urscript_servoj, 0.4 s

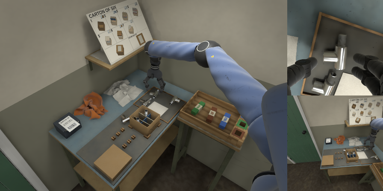R joints 94 29 -131 41 -67 35 -103, 976 -524 72, -6 6 -100, -87 -49 3, 71, tips 0 -48 176, 15 46 178, -15 46 178. Torso joints 748. Base. Camera 147 194 988, 60 -45 -67, -60 -80 0
servoj([1.6381, 0.5140, -2.2847, 0.7209, -1.1722, 0.6083, -1.7983])
rq_move(135)
set_thumb([0.000, -0.048, 0.176])
set_index([0.015, 0.046, 0.178])
set_middle([-0.015, 0.046, 0.178])
set_torso([0.748])
set_base([0.000, 0.000, 0.0000])

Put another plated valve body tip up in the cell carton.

servoj([1.5952, 0.5064, -2.2823, 0.6901, -1.1361, 0.6138, -1.8054])
set_base([0.000, 0.000, -0.0002])
